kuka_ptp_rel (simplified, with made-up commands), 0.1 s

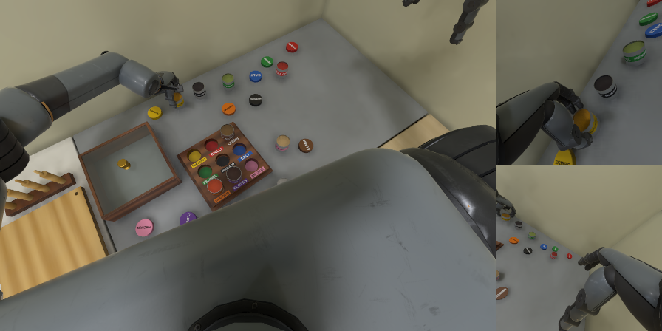R joints -21 53 61 133 79 -102 6, 338 -503 403, 0 0 -100, 100 0 0, 96, tips 17 -13 122, 29 106 123, 6 107 125, -13 40 67. L joints 70 29 -90 53 -111 30 -147, 674 25 49, 0 0 -100, -94 33 0, 49, tips 17 -14 123, 27 -80 125, 6 -79 125, -13 -40 67. Torso joints 801. Base. Head -23 69. Camera 102 -22 670, 33 -14 -93, -39 -92 0

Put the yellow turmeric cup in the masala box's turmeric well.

L: PTP_REL {A1 -0.19, A2 -0.19, A3 -0.04, A4 -0.32, A5 -0.01, A6 -0.20, A7 -0.10}
L: GRIP(40.7)
L: SET_index({index_x -0.1, index_y 1.5, index_z 0.0})
L: SET_middle({middle_x 0.0, middle_y 1.8, middle_z 0.0})
